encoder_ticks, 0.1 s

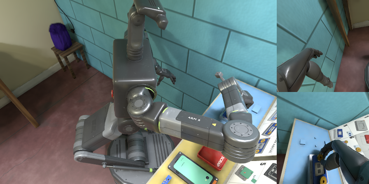R joints 112 38 -112 115 56 -61 78, 514 -100 846, 0 0 -100, 98 21 0, 5, tips 8 37 122, 24 60 125, 7 53 124, -9 41 57, -21 41 52. L joints 48 84 -113 131 -27 -51 111, 239 324 611, 0 0 -100, -100 0 0, 96, tips 15 12 123, 21 -106 124, 4 -106 125, -13 -107 122, -28 -104 102. Torso joints 196. Base. Camera 52 -672 1688, -1 66 -75, 99 -8 -9
3322,2478,777,3356,2690,1358,2934,5,8,37,122,24,60,125,7,53,124,-9,41,57,-21,41,52,2593,2998,757,3539,1742,1466,3305,96,15,12,123,21,-106,124,4,-106,125,-13,-107,122,-28,-104,102,196,0,0,2048

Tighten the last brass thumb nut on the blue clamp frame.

3323,2471,778,3358,2694,1358,2936,0,11,43,121,23,57,124,6,51,123,-10,42,56,-21,41,52,2593,2999,757,3538,1740,1467,3306,96,15,12,123,21,-106,124,4,-106,125,-13,-107,122,-28,-104,102,196,0,0,2048
